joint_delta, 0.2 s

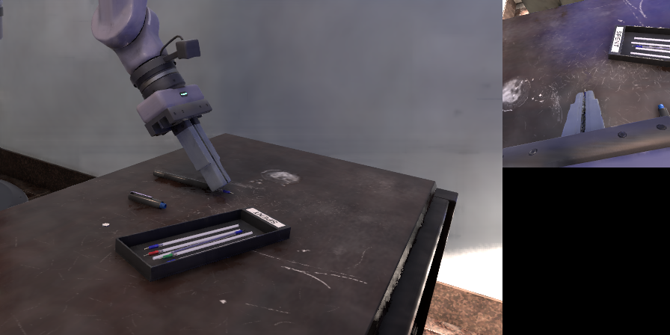R joints -9 93 80 18 -38 8, 613 78 20, 65 3 -76, 5 -100 0, 3. Torso joints 6. Camera 932 -522 259, -39 87 -30, 89 44 11

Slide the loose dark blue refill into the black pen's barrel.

R500500502501498501502
